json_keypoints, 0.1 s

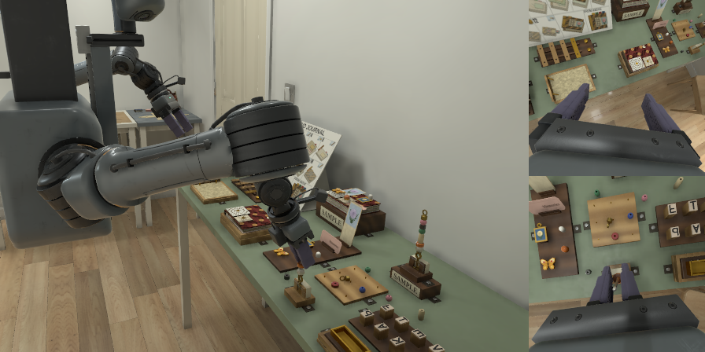R 483 -225 96, 42 2 -91, 5 -100 0, 18. L 369 386 279, 48 -33 -81, -50 -86 5, 94. Base. Camera 35 -955 572, 40 86 -31, 91 -42 2
{"right": {"points": [432.2, -227.3, 205.2, 481.8, -206.2, 96.3, 483.5, -244.6, 96.4]}, "left": {"points": [311.1, 425.2, 376.3, 340.7, 336.5, 281.9, 397.7, 435.1, 276.0]}, "base": [0.0, 0.0, 0.000]}

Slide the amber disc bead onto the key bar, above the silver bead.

{"right": {"points": [431.7, -227.5, 200.6, 481.4, -207.9, 91.7, 483.0, -243.3, 91.8]}, "left": {"points": [311.1, 425.1, 376.2, 340.6, 336.4, 281.8, 397.7, 434.9, 275.9]}, "base": [0.1, -0.1, 0.000]}
